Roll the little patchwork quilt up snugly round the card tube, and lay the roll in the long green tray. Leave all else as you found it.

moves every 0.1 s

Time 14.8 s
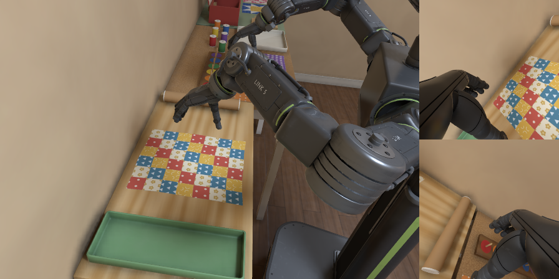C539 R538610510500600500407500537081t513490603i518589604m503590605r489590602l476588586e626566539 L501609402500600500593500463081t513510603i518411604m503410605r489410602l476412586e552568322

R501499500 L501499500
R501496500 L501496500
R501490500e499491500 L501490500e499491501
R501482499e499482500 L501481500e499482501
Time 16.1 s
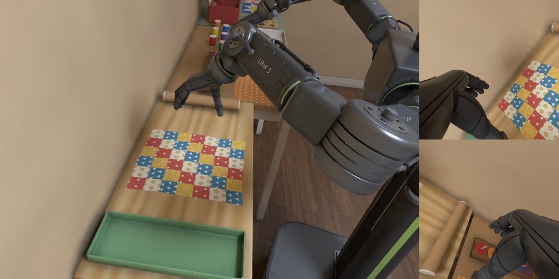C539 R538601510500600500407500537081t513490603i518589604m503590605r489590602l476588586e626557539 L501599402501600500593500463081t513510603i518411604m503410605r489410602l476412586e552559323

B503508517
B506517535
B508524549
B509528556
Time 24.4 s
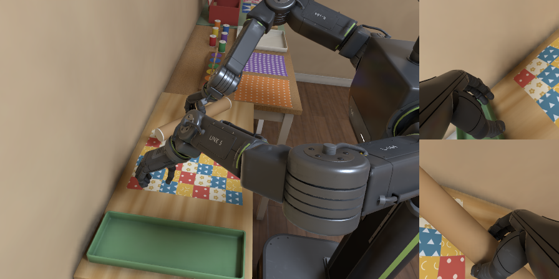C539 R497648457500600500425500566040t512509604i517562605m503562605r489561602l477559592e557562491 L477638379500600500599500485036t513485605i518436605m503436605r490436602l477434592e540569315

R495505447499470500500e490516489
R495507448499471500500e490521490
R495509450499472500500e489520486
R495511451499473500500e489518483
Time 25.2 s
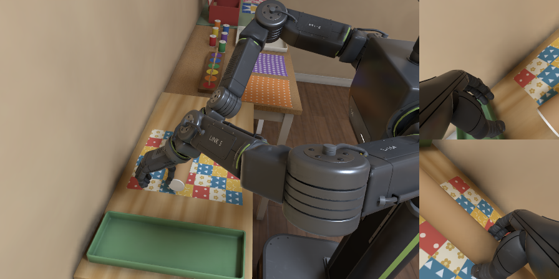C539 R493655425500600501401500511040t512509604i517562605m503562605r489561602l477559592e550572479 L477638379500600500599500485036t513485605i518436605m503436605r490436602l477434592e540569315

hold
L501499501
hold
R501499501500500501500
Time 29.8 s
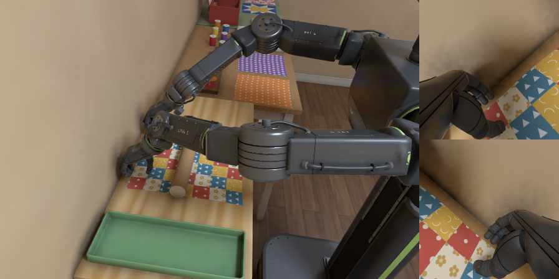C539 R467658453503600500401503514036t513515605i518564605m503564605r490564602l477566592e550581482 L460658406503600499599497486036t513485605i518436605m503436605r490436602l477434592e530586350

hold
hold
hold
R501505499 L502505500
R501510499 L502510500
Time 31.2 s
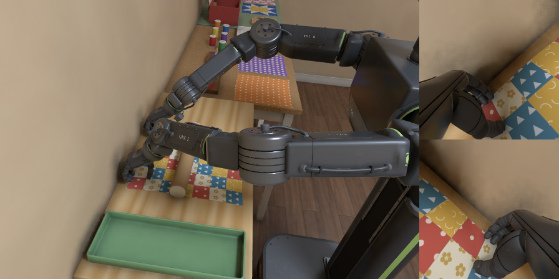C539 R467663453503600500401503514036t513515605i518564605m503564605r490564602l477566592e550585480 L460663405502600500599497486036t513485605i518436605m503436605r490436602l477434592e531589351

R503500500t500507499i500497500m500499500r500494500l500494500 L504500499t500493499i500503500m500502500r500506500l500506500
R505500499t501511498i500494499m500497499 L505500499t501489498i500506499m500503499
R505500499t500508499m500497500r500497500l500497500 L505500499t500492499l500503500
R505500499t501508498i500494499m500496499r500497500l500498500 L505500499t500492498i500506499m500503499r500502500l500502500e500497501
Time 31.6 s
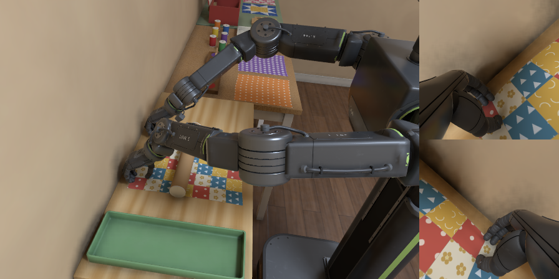C539 R468663452503600500401503514023t513524603i518559605m503561605r490559602l477560592e550584481 L461663405502600499599497486023t513476603i518441605m503439604r490442602l477440592e531589350

R505499499t500503500i500497500m500498500r500497500l500497500 L505500499t500497500i500503500m500502500r500502500l500502500
R505499499t500505499i500496500m500497500r500497500l500497500 L505500499t500495499i500503500m500503500r500503500l500503500
R505499499t499495502i500501501m500500501 L505499499t500502502i500501501m500502501r500505500l500505500
R505499499t499498502i500498501m500497501r500497500l500496500 L504500499t499502502i500502501m500503501
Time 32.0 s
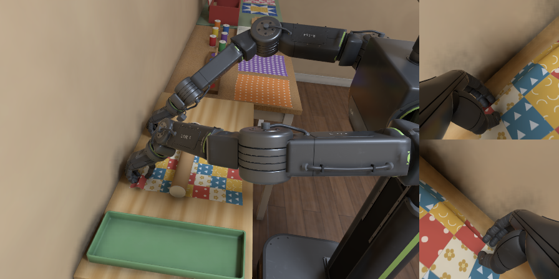C539 R469663452503600500401503514016t513528603i518556605m503558605r490555602l477557592e550584482 L462663405503600500599497486016t513471603i518444605m503442604r490445602l477444592e531588350

R505499500t499499502i500497501m500496501r500495500l500495500 L505500499t499501502i500503501m500506501r500505500l500505500
R505500500t500503500i500495500m500495500 L505500499t500497500i500505500m500504500
R505500500t500505500i500494500m500494500r500495500l500495500 L505501499t500495500i500506500m500505500r500504500l500504500
R504500499t500505500i500494500m500494500 L505501499i500506500m500505500r500503500
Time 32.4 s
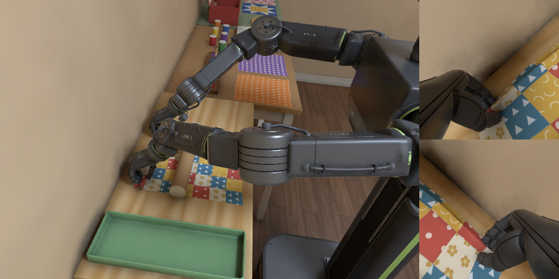C539 R470663452503600500401503514012t513528604i518552605m503553605r490550602l477552592e551583482 L463663405502600500599498486011t513471604i518448605m503447605r490450602l476449592e531587349

R504500499m500495500 Li500505500m500505500
Rt500502499i500498499m500499499r500496500l500496500 L504501499i500502500m500501500r500503500l500503500
Rt501507498i500495499m500498499r500494500l500495500 Lt501493498i500504499m500501499r500504500l500504500
Rt501511496i499494498m500497499 Lt501488496i500506498m500502499r500504500l500504500
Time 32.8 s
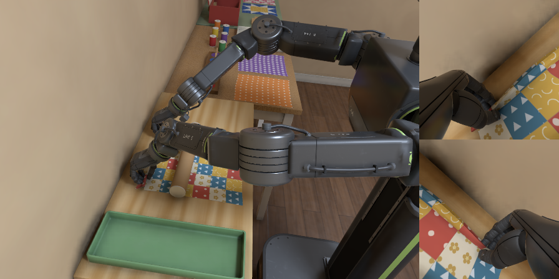C539 R471663452503600500401503514003t513533604i518547605m503549605r489545602l477547592e551583483 L464663405502600499599497486004t513468604i518452605m503451605r490454602l476452592e531587348

Rt501511496i499494498 Lt501489496m500503499
Rt501509497
Rt501507498 L501500500
Rt501506498i500496499 Lt500494498
Rt501504499l500499500 Li499504499l501501500
R502498500t500502499i500497499 L502498500t500496499i499503499m500499500r500501500
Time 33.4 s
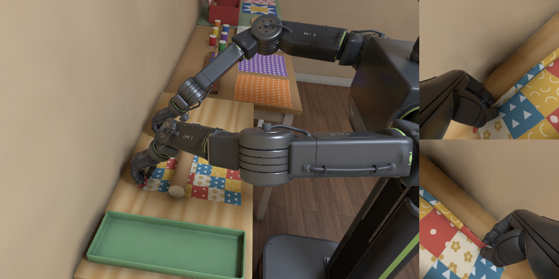C539 R471663452503600500401503514000t513535603i517546605m503547604r490542602l477544592e551583483 L464663405503600499599497486000t513465603i518453605m503453604r490456602l476455592e531587348

R505490500500500501500t500501499i500498499m500501500 L505490499500500501500t500497499
R508480499500500502500t500501500r500499500 L508481499501500503500t500498499i500502499
R512473498500500503500t500500501i500499500 L512473498t500499500
R515471498t501503499i500497499m500499500 L514471498
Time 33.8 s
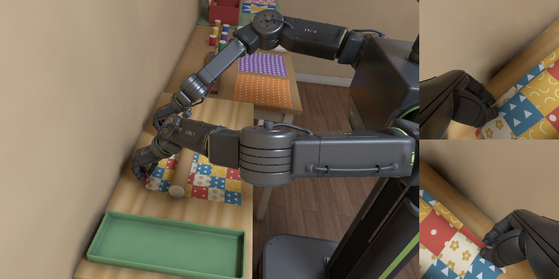C539 R473658452501600500401501514000t512535604i517546605m503548604r490542602l477543592e552579486 L466658405500600500599500486000t513465603i517453605m503452604r490457602l477456592e531583345

R516472498t501504499 L516471497t500496499i500503499m500501500
R517474498t501503499 L518473498e502479489
R520477497t500501500i500498500 L520476497t500498499i500502499
R523480497m500501501 L523479497
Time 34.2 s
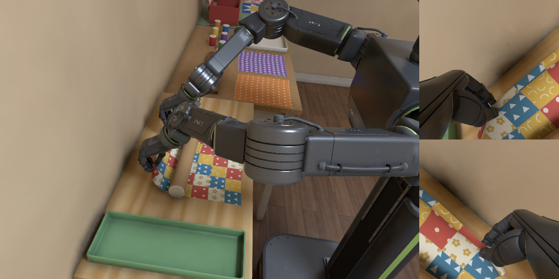C539 R478649451500600500401500514000t513535604i518546605m503546604r490541602l477543592e555572491 L472649404500600500599500486000t513464604i518453605m503452605r490457602l477456592e531576339

R526484497i500499500 L526483496t501500500i500501500
R528487496t500501500i500499500l500499500 L528487496
R529493496m500499500r500499500 L530493496t500498499i500502499
R530498496 L531499496i500502499
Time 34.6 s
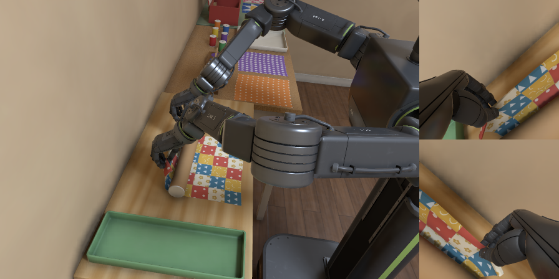C539 R488644450500600500401500514000t512534604i518546606m503547605r490541602l477543592e559567496 L481644402500600500599500486000t513465604i518453605m503453604r490457602l477456592e533572334

R529505496l500499500 L530505496t500499500m500499501e502499492
R527510496i500498500 L528510496t500498499e501502495
R523515497 L524515497t500495498i499504499m500501499e500504498
R519517497i500498499r500499500 L520518497t500496499i499503499m500501499
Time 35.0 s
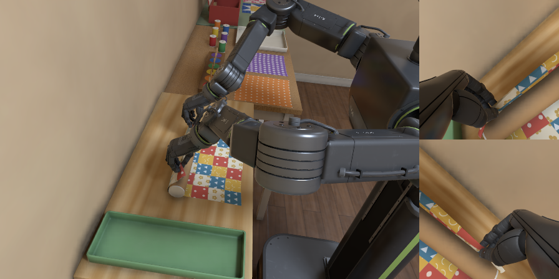C539 R497647448500600500401500514000t512534604i518545606m503546605r490540602l477542592e561568499 L491647401500600500599500486000t513464603i518453605m503452605r490457602l477456592e533572331

R516515498m500499500l500499500 L516516498
R514511498 L513511498500500500500i500503499
R511505498t500499500i500500499m500501500r500503500l499502500 L511506498t501500500i500501500m500499501r500498500l499498500
R508502499t500498500i500501500r500506500l499505500 L508502498t500504501i500499500m500498501r500495500l500495500
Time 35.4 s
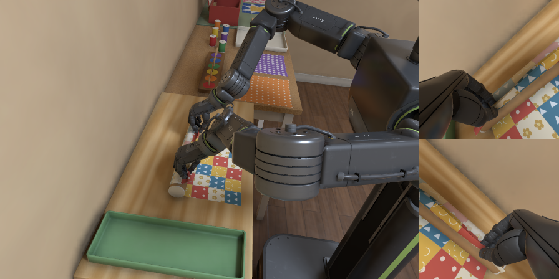C539 R502652448500600500401500514000t512534604i518545605m503546605r490540602l477542592e561570500 L495652400500600500599500486000t512464604i517453605m503452605r490457602l477455592e533574330

R507500499t500492500i500508500m500507500r500511500l499512501 L507500498t500511501i500493500m500494501r500490500l500490500
R506500499t500497500i500503500m500502500r500507500l500506500 L506499499t500506501i500497500m500499500r500494500l500494500
R505499499t500493500i500507500m500506500r500509500l501509500 L506499499t500509500i500493500m500494500r500492500l500492500
R505499499t500498500i500502500m500501500r500504500l501504499 L505499500t500503500i500499500m500499500r500497500l500497500
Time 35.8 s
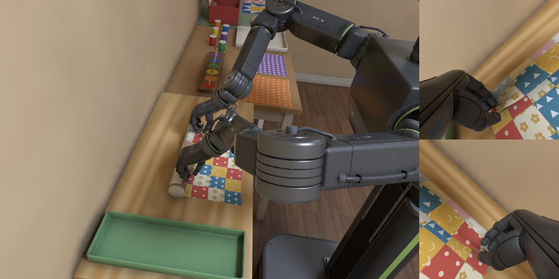C539 R503652447500600500401500514008t512529605i518550605m503550605r490549602l476550592e562570500 L497652400500600500599500486010t512472605i517449605m503449605r490449602l477447592e534574329

R506499499t500493500i500507500m500507500r500508500l500508500 L506500499t500507500i500493500m500493500r500493500l500493500
R506499499t500498500i500502500m500502500r500502500l500502500 L506500499t500502500i500498500m500498500r500498500l500498500
R506500500t500493500i500507500m500507500r500506500l500507500 L506500499t500507500i500493500m500493500r500493500l500493500
R505499499t501498500i500502500m500502500r500501500l500502500 L505498500500501500500t500502500i500499500m500498500r500498500l500498500
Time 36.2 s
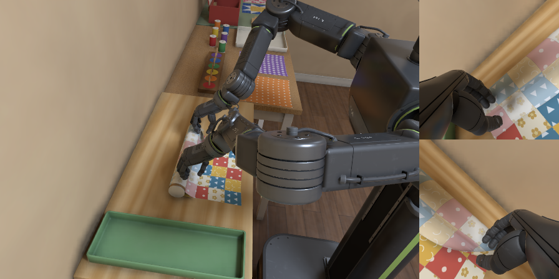C539 R505652447500600500401500514019t512524605i518555605m503555605r490556602l477557592e562570501 L499652400500600500599500486021t512477604i517444605m503444605r490443602l477442592e534574329

R504496499500496500500t501493500i500507500m500507500r500507500l500507500 L503495501500504500500t500507500i500494500m500494500r500493500l500494500
R501492498500493500500t500489500i500510500m500510500r500511500l500510500 L501492503500506500500t500511500i500490500m500490500r500490500l501492500
R498492498500493500500t500484500i500515500m500515500r500513500l500515499 L498492503500505500500t500516500i500485500m500485500r500487500l500486499
R495494499500496499500t500485500i500515500m500514500r500514500l500512499 L494494503500503499500t500514500i500486500m500486500r500487500l500488499
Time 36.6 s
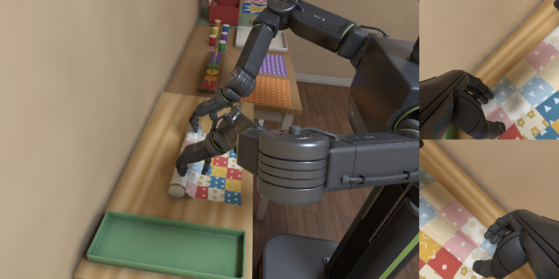C539 R505650447500600500400500508043t512512605i518567605m503567605r489567602l477570592e563569502 L499650401500600500598500481045t512489605i517432605m503432606r489432602l477431592e534573328

R491497500500498498500r500510500 L490497502500501498500l500493499
R488498502500499497500m500505500 L487498502499501497500
R486499502499500496500l500502499e496505496 L487500501499500496500l500498499e498497508
R486501502499500495500e496508497 L487501501499500494500
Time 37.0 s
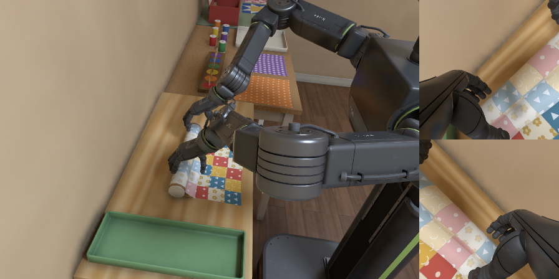C539 R502649447503600500400503506061t513503605i518577605m503576605r489577602l477576591e562568500 L496650401503600499598497480062t512498605i517424605m503423606r489424602l477424591e534572330

R487504502499500492500e493509493 L487503501499500492500
R488505502499500491500e492505490 L488505501499500491500l501500500
R492504501 L492504501
Ll500501501
